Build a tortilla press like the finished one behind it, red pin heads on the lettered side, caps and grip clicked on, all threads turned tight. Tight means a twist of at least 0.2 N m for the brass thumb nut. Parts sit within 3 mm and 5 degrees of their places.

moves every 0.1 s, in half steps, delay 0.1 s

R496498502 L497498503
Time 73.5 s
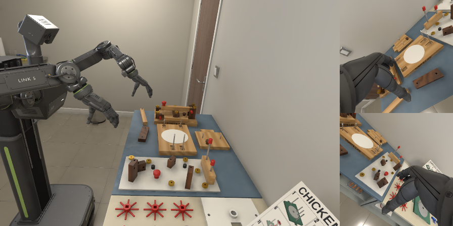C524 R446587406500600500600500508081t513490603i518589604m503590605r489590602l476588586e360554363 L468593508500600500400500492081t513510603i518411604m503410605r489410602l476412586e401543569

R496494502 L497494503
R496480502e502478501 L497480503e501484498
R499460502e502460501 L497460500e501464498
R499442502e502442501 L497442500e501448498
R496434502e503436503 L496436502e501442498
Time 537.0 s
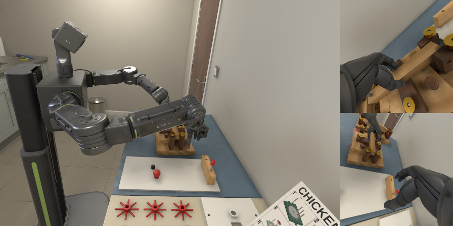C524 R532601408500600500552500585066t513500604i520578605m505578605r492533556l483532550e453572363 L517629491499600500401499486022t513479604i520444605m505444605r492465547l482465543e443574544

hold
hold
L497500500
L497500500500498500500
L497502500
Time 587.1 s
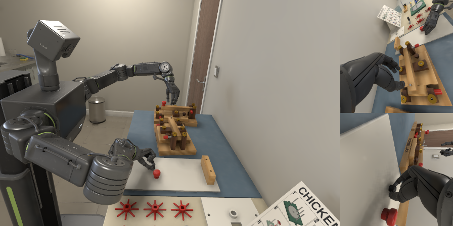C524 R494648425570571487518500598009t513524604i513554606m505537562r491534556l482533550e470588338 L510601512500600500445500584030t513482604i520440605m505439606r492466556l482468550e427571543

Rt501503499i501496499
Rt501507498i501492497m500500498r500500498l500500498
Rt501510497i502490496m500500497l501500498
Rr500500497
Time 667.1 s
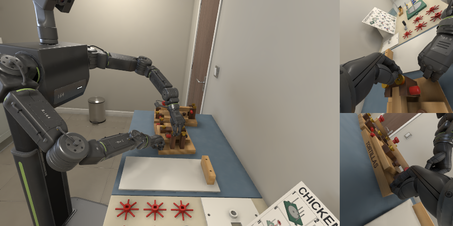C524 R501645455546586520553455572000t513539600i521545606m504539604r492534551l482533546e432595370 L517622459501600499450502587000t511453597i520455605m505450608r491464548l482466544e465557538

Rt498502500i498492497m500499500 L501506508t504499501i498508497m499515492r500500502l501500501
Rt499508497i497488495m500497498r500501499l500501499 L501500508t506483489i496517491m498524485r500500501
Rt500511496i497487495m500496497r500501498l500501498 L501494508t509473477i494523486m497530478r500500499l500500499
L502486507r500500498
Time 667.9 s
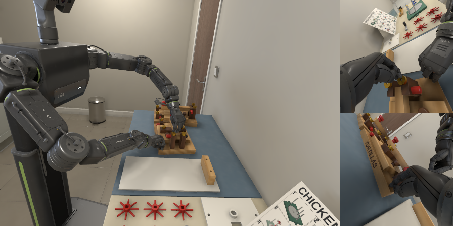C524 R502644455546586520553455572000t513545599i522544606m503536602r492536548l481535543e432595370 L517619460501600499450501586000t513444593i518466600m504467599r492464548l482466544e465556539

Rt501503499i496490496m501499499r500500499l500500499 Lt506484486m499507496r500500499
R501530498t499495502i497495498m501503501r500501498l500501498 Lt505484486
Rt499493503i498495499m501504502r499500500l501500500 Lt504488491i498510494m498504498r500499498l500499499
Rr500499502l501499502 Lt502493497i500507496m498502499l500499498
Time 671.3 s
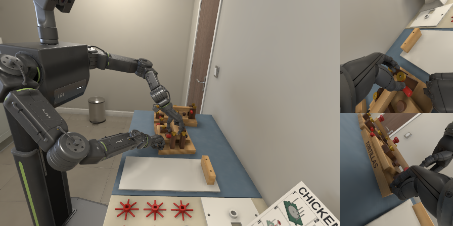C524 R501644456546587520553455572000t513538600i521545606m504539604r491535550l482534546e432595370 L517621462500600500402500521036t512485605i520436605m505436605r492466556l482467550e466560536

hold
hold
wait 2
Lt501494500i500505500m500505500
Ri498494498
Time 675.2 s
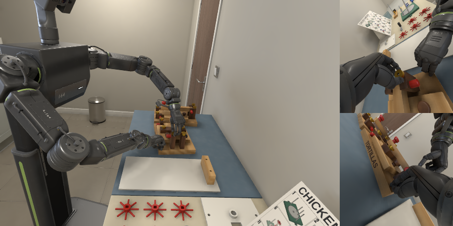C524 R501645456546586520553455572000t514541600i522547607m504535601r491535551l482534546e431595369 L517623462500600500461500592014t514473604i520444605m504448604r491464547l482465542e465557538

Rt497495501 L497500497500552500500
L497500497500552500500
L494500498502552501500e515510469
L494500498500552503500
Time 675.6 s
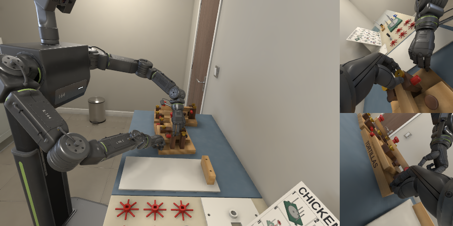C524 R501645456546586520553455572000t514541600i522547607m504535601r491535551l482534546e431595369 L518623462501600500489500599015t514473604i520444605m505448604r491464547l482465542e466560535

L494500498500552503500
L494500501500552503500
L494500501502552501500
L494500501502548501500
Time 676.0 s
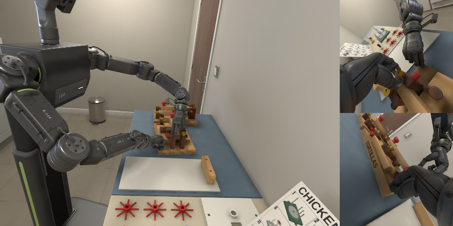C524 R501645456546586521553455572000t514540600i522547607m504535601r491535551l482534546e431595369 L518623462500600500518500598015t514473604i520444605m505448605r491464547l482465542e469562529

L494500501502542501500
Ri498493498 L493500502500532503500
L493500502502520501500
hold
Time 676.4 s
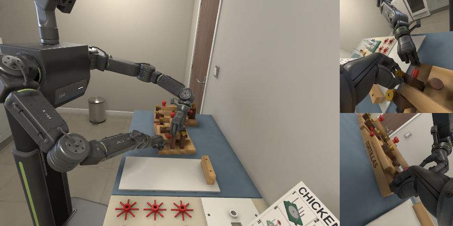C524 R501645456546586521553455572000t514540600i522547607m504535602r491535551l482534546e431595369 L518623462500600500541500591015t514474604i520445605m505448605r491464547l482465542e471563523

L495500503502504501500
hold
hold
Ri498493498 L499500502500500500500
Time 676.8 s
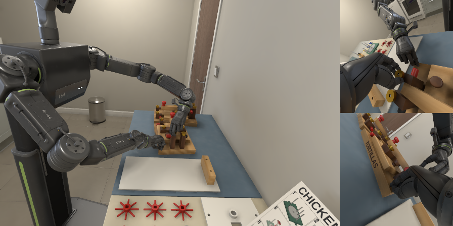C524 R501645456546586521553455572000t514540600i522547607m504535602r491535551l482534546e431595369 L518623462501600500545500589015t513474604i520445605m505448605r491464547l482465542e471563522

hold
L499500502
Rm500505503
Ri498492498 L502500501500500500500
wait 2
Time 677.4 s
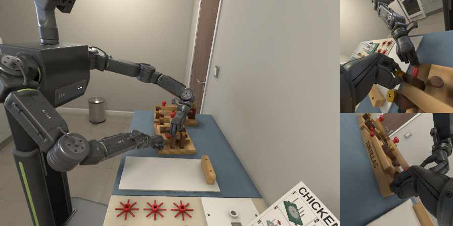C524 R501645456546586521553455572000t514540600i521547607m504536602r491535551l482534546e431595369 L518623462501600499545500589015t514474604i520445605m505448605r491464547l482465542e471564522

hold
L502502501
Lt506456469
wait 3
Rt498499501i498490497m500503502 L497500503502500501500t503472487i497517494m499512495
Rt499506498i497487495m500500501 L493500502t500497500i500502500m500501500
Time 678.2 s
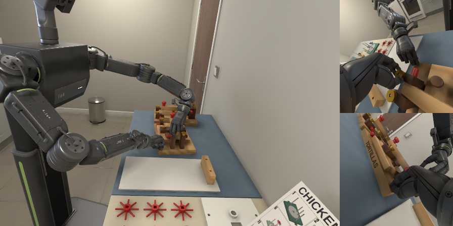C524 R501645456546586520553455572000t514540600i521547607m504536602r491535551l482534546e431595370 L518623462501600499545500589015t514474604i521445605m505448605r491464547l482465542e471564521

Rt500510496i496485494m500498499r500500498l500500499 Lt500501500i500499500m500499500
Rt500509497l500501498 L495500503500502503500t501501500i500498500m501499500
Lt501500499i500498500m501498500
Rr500501498l500501498 Lt501500499i500497500m500498499
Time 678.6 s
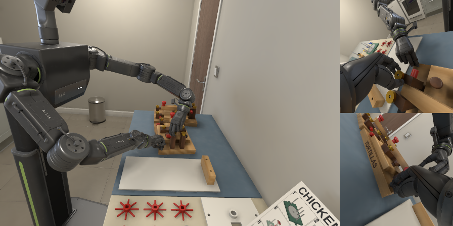C524 R502644456546586521553455572000t515544600i523547607m504535602r491535549l481534544e431595369 L517623462500600500545500589021t513477605i520443605m505445605r491464547l482465542e471564522

R501530498 Lt501507499i500493500m500493499r500500501l500500502
Rt500506498 Lt501510500i500492500m500489500r500502505l500501502
Rt499499502i496490497m500502501r500501498l500501498 L502502501t500508500i500495500r500501504l501502505
Rt498493503i497493498m501504502r500501499l500500499 Lt499503501i499500500m500497501l500501503
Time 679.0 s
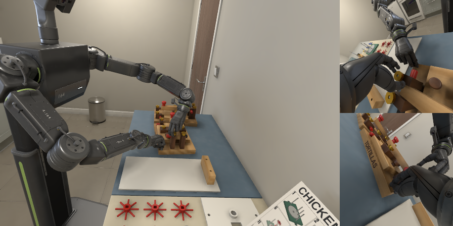C524 R502644456546586521553455572000t515545600i523547607m504536602r492536547l481535543e432595370 L517623462500600500545500589036t514485604i521435606m505436605r492465550l482466544e471564522

Rr500500501l501499501 Lt499499501m500501500r500502503l501502503
Rr500499503l501499503 Lm500502500r500502503l500501502
Rt499502499i497489497m500501501l501499503 L502502501500486500500t500499500
Rt500509496i495486495m500498499l500500501 L500502503500466500500l500500501
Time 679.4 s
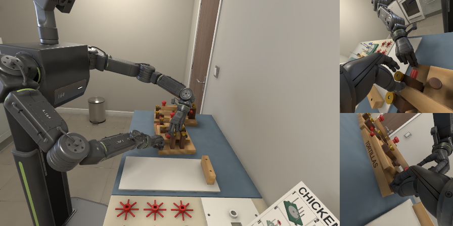C524 R501645455546586520553455572000t515542601i522547607m505536602r492536549l482534544e432595370 L517623462500600500545500589037t513485605i520436606m505436605r492467554l482468548e471564522

Ri495485495r500500499l500500499 L499502504500446500500r500499501l500500501
L500502503500434500500
Rr500501498l500501499 L502502501500430500500r500499501e478482555
L503500500500428500500l501499501
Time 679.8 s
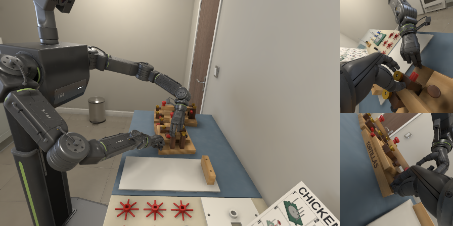C524 R501645456546586520552455572000t514543601i520547607m505534601r492536548l482534544e432595370 L516623462500600501517499598036t513485605i520436606m505436605r492466555l482468549e469563529

R505528497t500507497i497486495 L503500500500428500500
Rm500501501 L503500500497428500500
L502502501497430500500
L502502501497430500500
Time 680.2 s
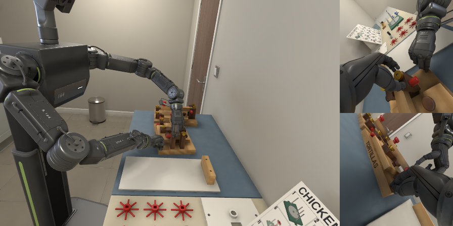C524 R501645456546586520553455572000t514543601i521547607m505534601r492536547l481535543e432595370 L517623462500600501476499597036t513485605i520437606m505436605r492466555l482467550e466560536

R503530497 L500502500499430502500
L501500498499428502500
L503500497500428500500
L503500500498428499500
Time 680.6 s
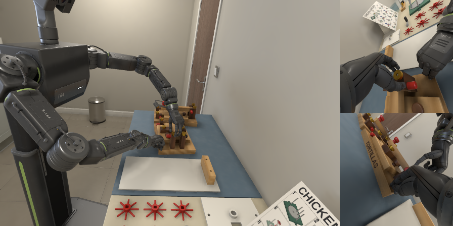C524 R501645456546586520553455572000t514544601i521547607m505534601r492536547l481535543e431595370 L516623462499600501441499580036t513485605i520437606m505436605r492466555l483467550e464556539

R504530498 L503502500498428499500
Rt499499500i497489496m500503502r500501498l500501498 L504502501498428499500e504518488
Rt499494502i498492497m501505503r500500499l501500500 L506500499498426499500
Rt498494502i499492498m500505503r500499502l501499501 L506500499498428499500
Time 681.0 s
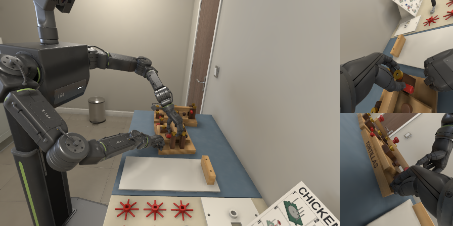C524 R501645456546586520553455572000t514543601i521548607m504535601r492537546l481536542e431595370 L516623462499600500414499550036t513485605i520437606m505436605r492466555l483467550e464558539

Rt498495501r500498503l501498503 L506500499498440499500
Rt499501499i497489496m500502501r500499503 L504502501500462500500
Rt500508497i496485495m500498499r500500501l500500501
Rt500509496i496484494r500500499l500501499
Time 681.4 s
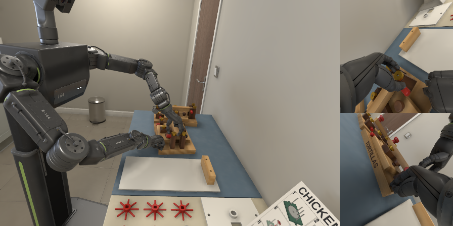C524 R501645455546586521553455572000t515542601i521548607m504536602r492535549l482534545e431595370 L516623462500600500402500521036t513485605i520437606m505436605r492466555l483467550e466561536

Rm500498499r500501498
hold
Ri494486495l500500499
Rr499500499
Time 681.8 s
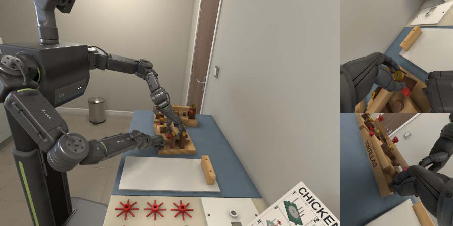C524 R502644455546586521553455572000t515545601i524547607m505535602r492536548l482535544e431595370 L517623462500600500402500520036t513485605i520437606m505436605r492466555l483467550e466561535

R500530500
R504528498t500504498i496487495m500501500r500501498l500501499 L500502503
Rt498495502i499491498m500505503r500501498
Rt498494502i499492498r500500501l500500501
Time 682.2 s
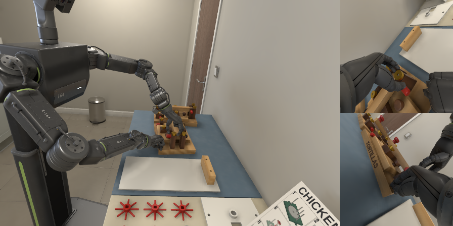C524 R501645456546586521553455572000t514544601i521548607m504534601r491537546l481535542e431595370 L516623462500600500402500520036t513485605i520437606m505436605r492466555l483467550e466561535

Rr500499503l501499502
R504530498r500498503l501499503
Rt499501499i497489497m500502501r500499502l501499502
Rt500507496i496486495m500499499 Lt500497500i500503500m500503500
Rt500509496i496485494r500501499l500500499 Lt500495500i500506500m500505500
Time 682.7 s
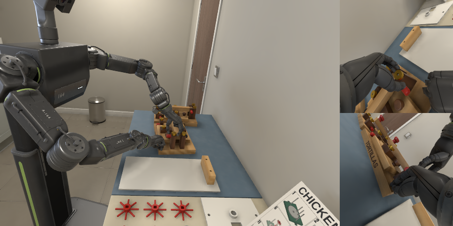C524 R501645455546586520553455572000t514542601i522548607m504535602r492535549l482534545e431595370 L516623462500600500402500520036t513485605i520437606m505436605r492466555l483467550e466561535

Rr500501498 Lt500495500m500505500
Rl500501498 Lt500495500i500506500m500505500
Rr500500498 Lt500496500i500506500m500505500
Lt500495500i500501500m500505500
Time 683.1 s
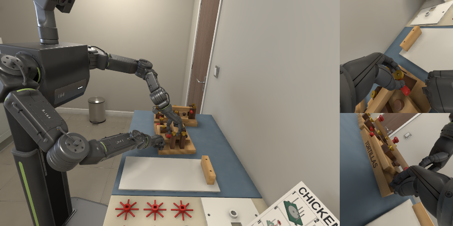C524 R502644456546586521553455572000t514545600i523548607m504535601r492536548l482535544e431595370 L516623462500600500402500520026t513480605i520442606m505442605r492466555l483467550e466561535

R501530498 Lt500495500m500501500
Lt500498500
Rt499498501i496489497m500502502r500501498l500501499 Lt502482493i499514496m500511495r500500499l500500499
Rt499493503i497492498m501505503r500501499l500500499 Lt504464481i497524491m499521490r500500497l500500498
